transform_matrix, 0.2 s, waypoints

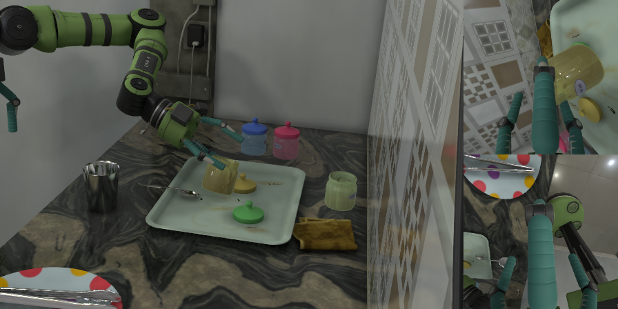R 475 40 242, 0 0 -100, 0 -100 0, 102. L 490 508 129, 71 57 -41, -9 -51 -85, 68. Camera 1416 -116 594, -76 52 -38, 55 84 5
right matrix: 1.000 0.000 0.000 0.475 0.000 -1.000 0.000 0.040 0.000 0.000 -1.000 0.242; gripper: 0.102
left matrix: 0.699 -0.085 0.710 0.490 -0.642 -0.514 0.569 0.508 0.317 -0.854 -0.414 0.129; gripper: 0.068

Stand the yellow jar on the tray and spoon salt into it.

left matrix: 0.637 -0.149 0.757 0.486 -0.745 -0.369 0.555 0.489 0.197 -0.917 -0.346 0.119; gripper: 0.053
